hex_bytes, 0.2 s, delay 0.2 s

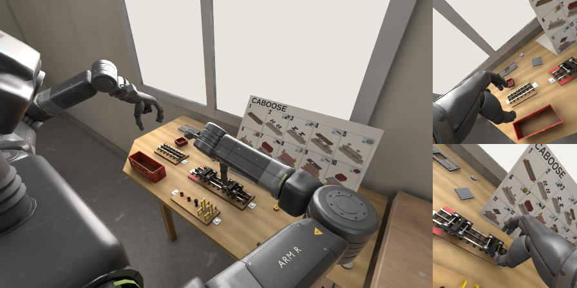R 36 495 541, 0 100 0, 65 0 76, 60, tips 15 9 125, 24 84 125, 6 85 126, -10 40 66, -21 39 59. L -254 390 719, 0 100 0, -64 0 -77, 60, tips 15 -9 124, 24 -84 125, 7 -84 126, -10 -40 66, -21 -39 60. Base. Camera 586, -2 56 82, 100 3 0

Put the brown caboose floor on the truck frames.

7517BC7CD8008008004D87FF7B280080185280080184A8008008008008008008008008008008008008005EF800800800800800800800800800800800800800800800800800800
